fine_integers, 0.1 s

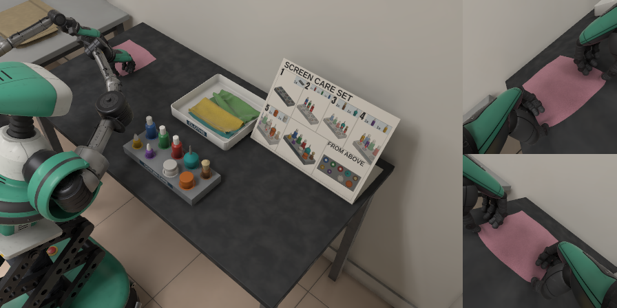R 668 218 15, 4 11 -99, 100 7 5, 25, tips 16 29 123, 21 68 125, 4 70 125, -12 66 121, -27 68 109. L 688 379 15, 0 -13 -99, -96 28 -4, 23, tips 15 -29 124, 21 -66 125, 4 -67 125, -13 -63 122, -27 -65 109. Base. Camera -169 -1016 1124, 52 41 -75, 63 -78 1
66755,21813,1536,-21072,-22610,-1683,2488,1553,2892,12343,2094,6809,12462,389,6952,12456,-1236,6609,12133,-2748,6809,10943,68850,37927,1508,18293,-24549,1570,2278,1525,-2884,12400,2109,-6590,12503,413,-6734,12477,-1281,-6312,12188,-2704,-6496,10937,0,0,0

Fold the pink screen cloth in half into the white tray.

66931,21812,1479,-21074,-22612,-1686,2356,1453,2892,12443,2094,6509,12562,389,6552,12556,-1238,6569,12135,-2747,6653,10943,68980,37886,1456,18295,-24551,1573,1822,1525,-3184,12300,2110,-6476,12503,413,-6534,12477,-1281,-6158,12189,-2708,-6352,10938,-1,6,0
